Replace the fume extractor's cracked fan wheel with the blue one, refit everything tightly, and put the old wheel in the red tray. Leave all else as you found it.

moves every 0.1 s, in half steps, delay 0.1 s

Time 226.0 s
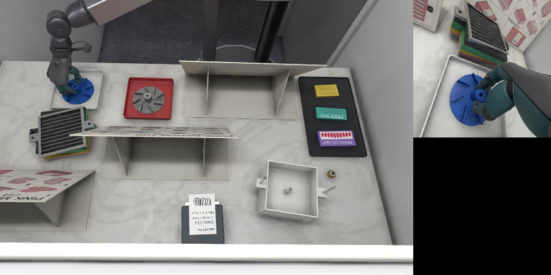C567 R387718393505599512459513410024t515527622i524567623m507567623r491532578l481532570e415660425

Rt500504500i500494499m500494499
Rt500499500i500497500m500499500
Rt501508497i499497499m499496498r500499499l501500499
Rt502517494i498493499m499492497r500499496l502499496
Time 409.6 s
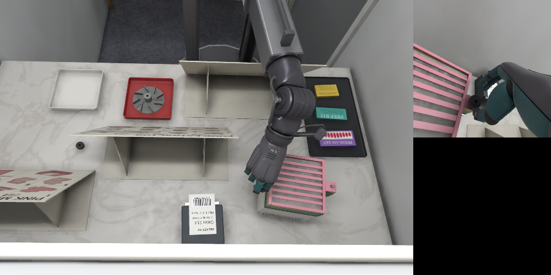C567 R544679297498600497461496408045t509515622i524575623m506575623r491532578l482532570e549630350

R503502472t508508499
R491502474t505511499
R481500477t501512499
R474500485t498511499
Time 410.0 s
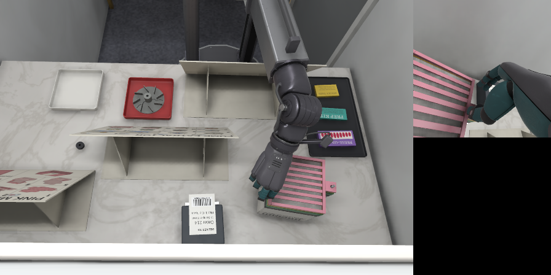C567 R545679292498600497461496408047t520513623i524575623m506575623r491532578l482532570e550630346

R470500495t495509498
R472500507t493505499
R477500515t491500500
R487500522t494497501
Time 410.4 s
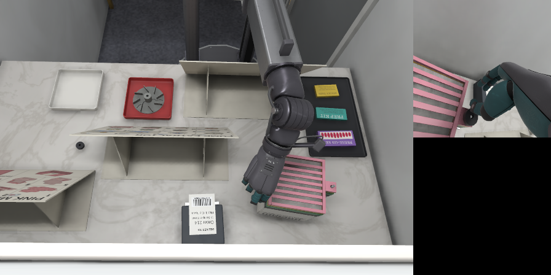C567 R540679291498600497460496408033t519527620i524575623m506575623r491532578l482532570e546630345

R495502524t495494501
R505502522t497492501
R515500519t499491501
R522500509t501491501
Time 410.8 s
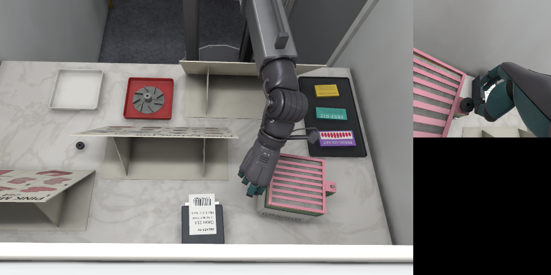C567 R539679296498600496461496408034t511526621i524575623m506575623r491532578l482532570e545630350

R524500501t504493501
R524500491t506495501
R521500483t508498501
R511500474t509502501
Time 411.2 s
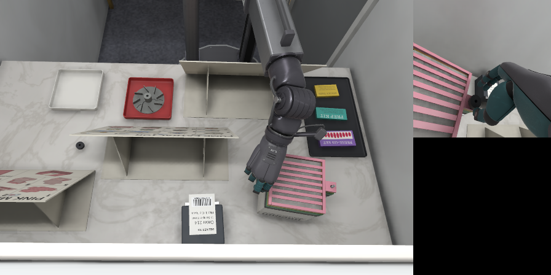C567 R544679297498600497461496408045t509515622i524575623m506575623r491532578l482532570e549630350

R503502470t509505500
R491502472t506509499
R481500477t502511499
R474500485t499512499
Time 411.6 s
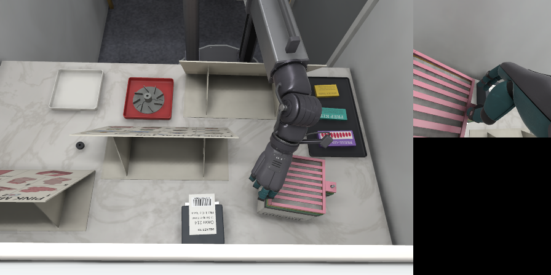C567 R545679292498600497461496408049t520511623i524575623m506575623r491532578l482532570e550630346

R470500495t495511498
R472500507t492508499
R475500515t490502499
R485502522t490497501
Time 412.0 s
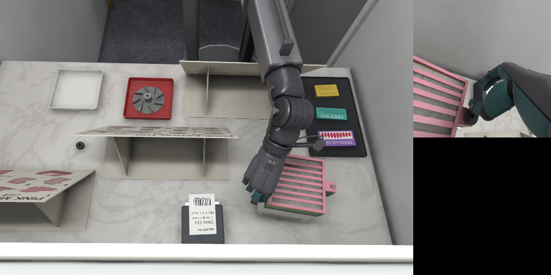C567 R541679291498600497460496408033t522528620i524575623m506575623r491532578l482532570e546630345

R495502524t492494501
R505500520t496493501
R515500517t499491501
R520500509t501493501
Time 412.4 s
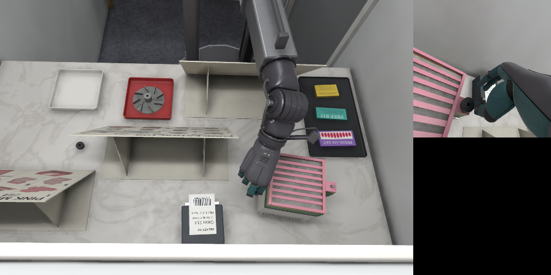C567 R539679296498600496461496408035t511525621i524575623m506575623r491532578l482532570e545630350

R524500501t503492502
R524500491t506494502
R523500483t508497501
R513502476t510502501
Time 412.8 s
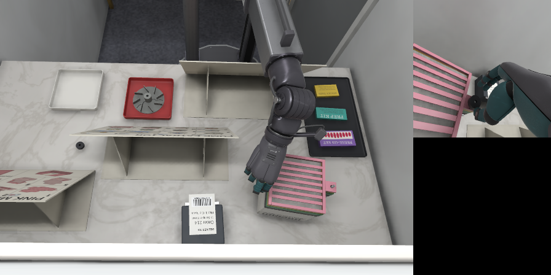C567 R544679297498600497461496408045t507515622i524575623m506575623r491532578l482532570e549630350

R503502472t510506500
R491502472t507509499
R481500477t503512498
R474500485t500513498
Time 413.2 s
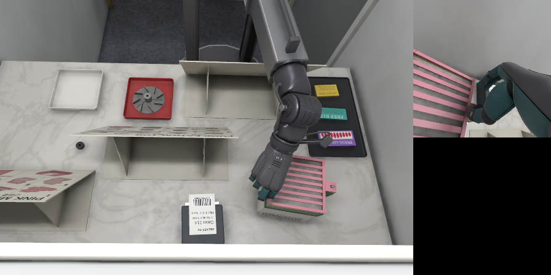C567 R546679292498600497461496408050t519511623i524575623m506575623r491532578l482532570e550631346

R470500495t496512498
R470500505t493509499
R475500515t491503500
R485500522t490498501
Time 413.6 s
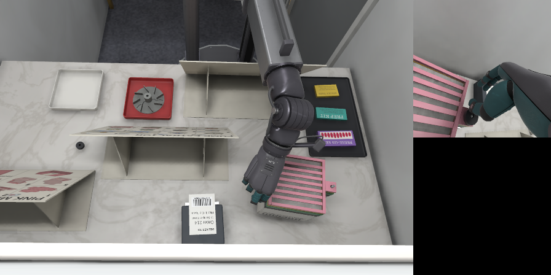C567 R541679291498600497460496408033t523527620i524575623m506575623r491532578l482532570e546630345

R495500524t493495501
R505502520t495492502
R515502517t498492501
R522500509t500491501
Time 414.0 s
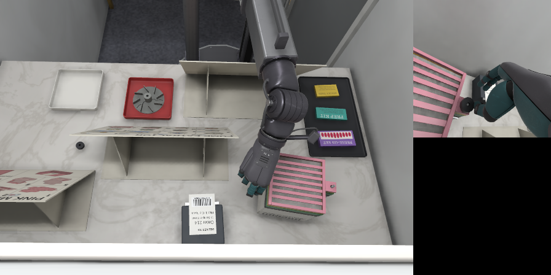C567 R539679296498600496461496408033t511527621i524575623m506575623r491532578l482532570e545631350

R524500501t503491501
R524500491t506493501
R523500483t509497501
R513500476t510501501
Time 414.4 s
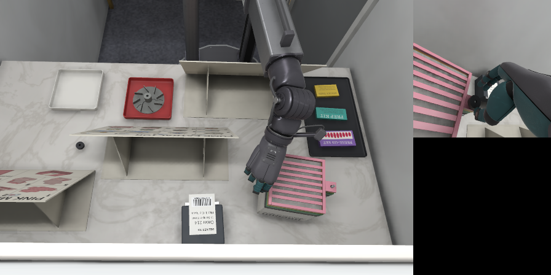C567 R544679297498600497461496408045t507516621i524575623m506575623r491532578l482532570e549631350

R503502470t511505500
R491502470t508508499
R481502475t503511499
R474500485498500500500t499511499
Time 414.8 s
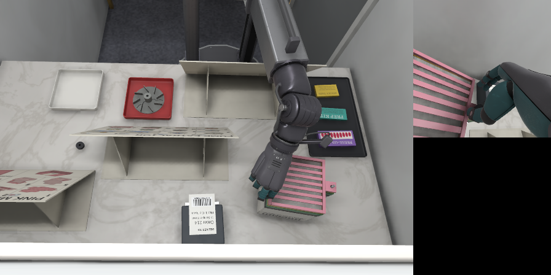C567 R545679292498600497461496408049t520512623i524575623m506575623r491532578l482532570e550631346

R472500495t495511499
R472500507t493507499
R475500515t490502499
R485500522t490497500
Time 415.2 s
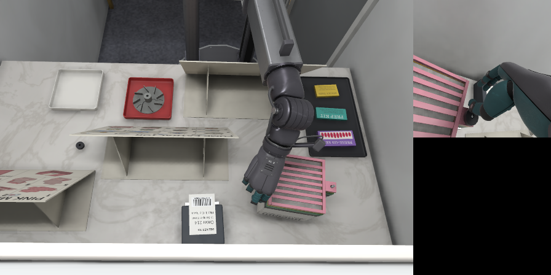C567 R541679291498600496460496408033t523527621i524575623m506575623r491532578l482532570e546631345

R495502524t491493501
R505502522t495493501
R511502518t498491502
R510500510t500493501
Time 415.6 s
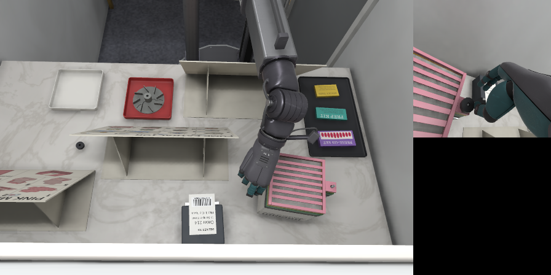C567 R539679296498600496461495408035t511525621i524575623m506575623r491532578l482532570e545631350

Rt503493501
Rt504495501
Rt504498501
R500500498t504500501
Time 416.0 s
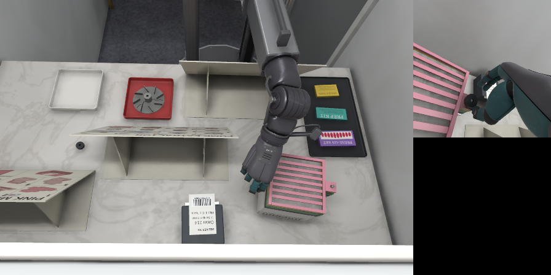C567 R541679297498600496461495408042t511518622i524575623m506575623r491532578l482532570e547631351

R510500498t504501500
R520500497t504502500
R524500491t505503500
R519500483t506505500
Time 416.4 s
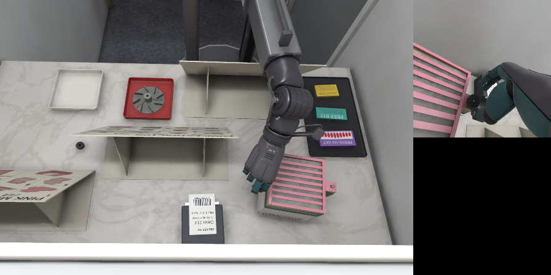C567 R543679297498600496461495408045t512515622i524575623m506575623r491532578l482532570e548631351

R509500474t506507499
R501500472t505510499
R491502474t503512499
R481500479t500512498
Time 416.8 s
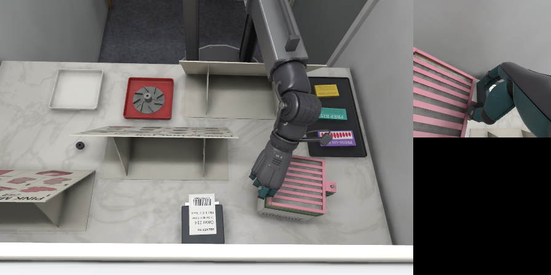C567 R546679293498600496461496408046t519514623i524575623m506575623r491532578l482532570e551631347

R472500487t497510498
R470500495t495507499
R474500507t494501500
R479500515t495498501
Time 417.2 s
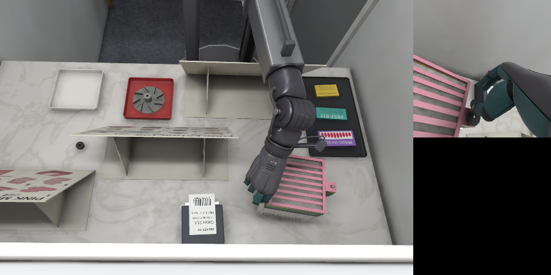C567 R542680290498600496461496408033t519527621i524575623m506575623r491532578l482532570e547631344

R487500522t496495501
R495502524t497493501
R505502522t499491501
R515500517t501490501
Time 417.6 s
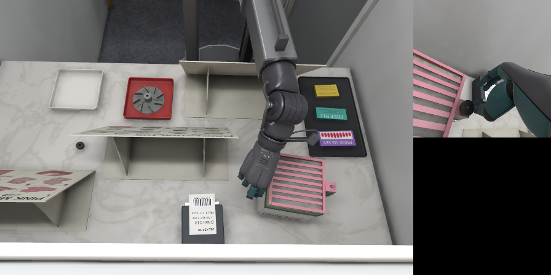C567 R539679295498600496461495408032t513528621i524575623m506575623r491532578l482532570e545631349

R524500509t502490502
R526500501t504491502
R526502491t507494501
R521502483t509499500
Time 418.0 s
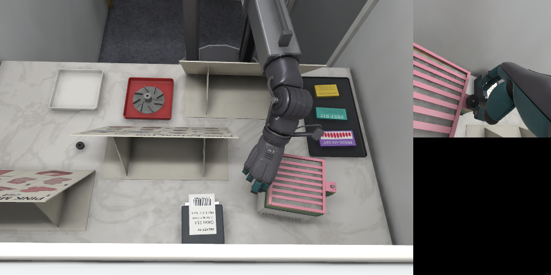C567 R543679297498600496461495408044t509517622i524575623m506575623r491532578l482532570e548631351

R511500476t509503500
R503500472t507506500
R491500472t504508499
R481500475t501510499
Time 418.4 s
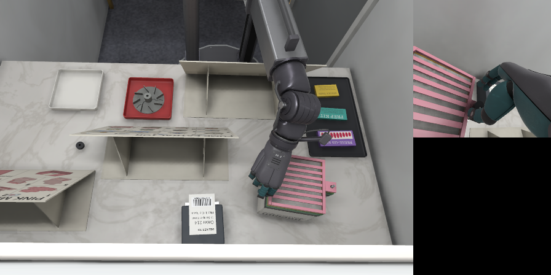C567 R546680294498600496461496408049t518512623i524575623m506575623r491532578l482532570e551631347

R474500485t497509498
R472500495t494510498
R472500507t492509498
R473500515t490505500
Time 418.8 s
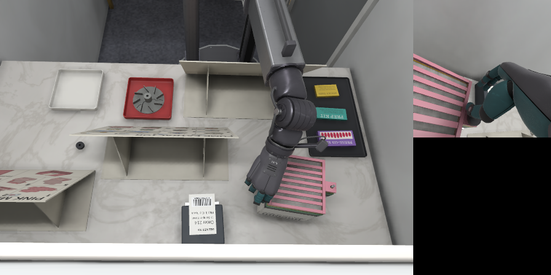C567 R543680290498600496460496408040t525520621i524575623m506575623r491532578l482532570e548631344

R485502522t490498501
R497502524t493495501
R507500522t495493502
R513500518t498492502
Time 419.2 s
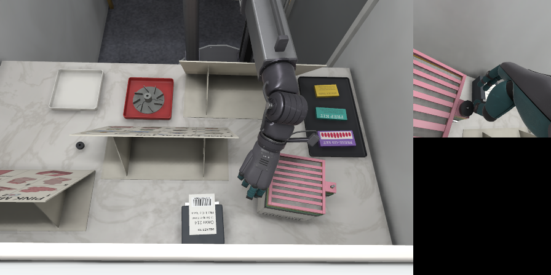C567 R539680295498600496461495408033t513528620i524575623m506575623r491532578l482532570e545631349

R520500511t501491502
R526502501t504492501
R524500491t506495501
R521500483t509498501
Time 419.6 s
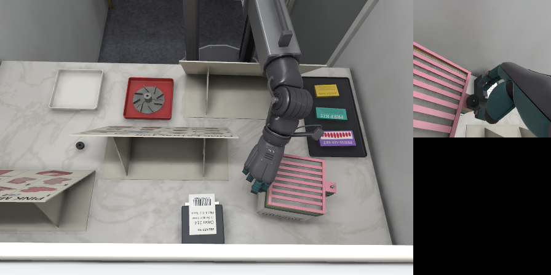C567 R543680297498600496461495408042t506519622i524575623m506575623r491532578l482532570e548631351

R511500474t509503500
R503500470t509507500
R491500472t506510499
R481500477t503512498
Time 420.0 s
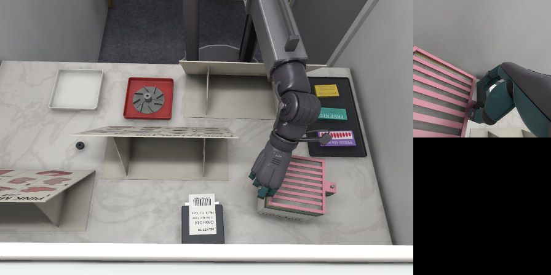C567 R546680294498600496461496408050t516510623i524575623m506575623r491532578l482532570e551631347

R474500487t499511498
R470500495t495511498
R472500505t492506499
R475502515t490500500
